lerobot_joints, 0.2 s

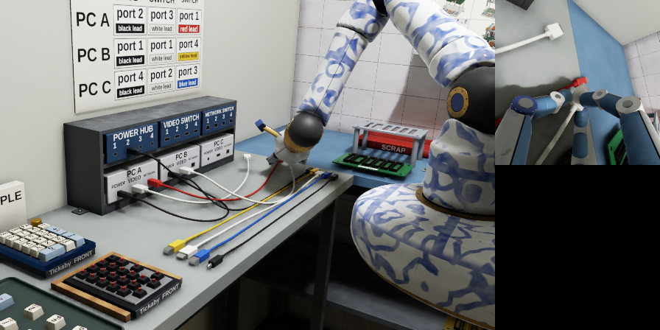R joints 41 54 32 126 40 -73 35, 532 -246 38, 54 -70 -47, -54 -71 44, 13, tips 0 -16 146, 10 6 142, -11 12 146. Torso joints 511. Base. Camera -35 862 383, 50 -82 -29, -84 -54 6
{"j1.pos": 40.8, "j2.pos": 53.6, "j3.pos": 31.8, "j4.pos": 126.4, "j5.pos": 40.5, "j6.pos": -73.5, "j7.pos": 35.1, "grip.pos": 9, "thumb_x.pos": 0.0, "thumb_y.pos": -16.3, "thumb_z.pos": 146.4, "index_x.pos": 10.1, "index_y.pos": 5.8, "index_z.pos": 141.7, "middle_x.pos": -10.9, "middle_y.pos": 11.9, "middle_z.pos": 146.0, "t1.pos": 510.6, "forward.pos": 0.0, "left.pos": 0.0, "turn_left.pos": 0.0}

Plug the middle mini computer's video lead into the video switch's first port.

{"j1.pos": 43.8, "j2.pos": 45.2, "j3.pos": 34.4, "j4.pos": 131.5, "j5.pos": 39.2, "j6.pos": -67.5, "j7.pos": 33.3, "grip.pos": 0, "thumb_x.pos": 0.0, "thumb_y.pos": -1.6, "thumb_z.pos": 139.4, "index_x.pos": 5.1, "index_y.pos": 3.8, "index_z.pos": 139.7, "middle_x.pos": 4.1, "middle_y.pos": -5.1, "middle_z.pos": 134.0, "t1.pos": 510.6, "forward.pos": 0.0, "left.pos": 0.0, "turn_left.pos": 0.0}
